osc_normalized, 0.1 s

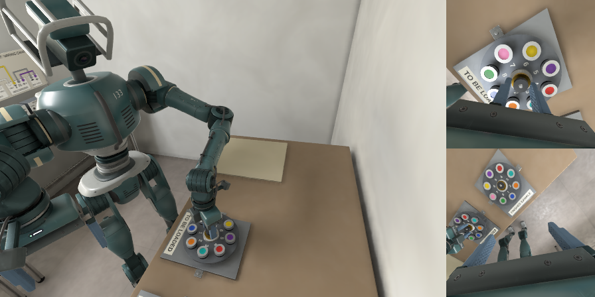R 477 -271 1165, 0 0 -100, -18 -98 0, 110. L 493 44 925, 0 0 -100, 95 -31 0, 38. Base. Camera 866 -233 1542, -58 59 -56, 75 66 -9

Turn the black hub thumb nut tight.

[0.000, 0.000, 0.000, 0.000, 0.000, 0.000, -1.00, -0.003, -0.001, -0.002, -0.001, 0.001, 0.304, 0.31, 0.000, 0.000, 0.000]
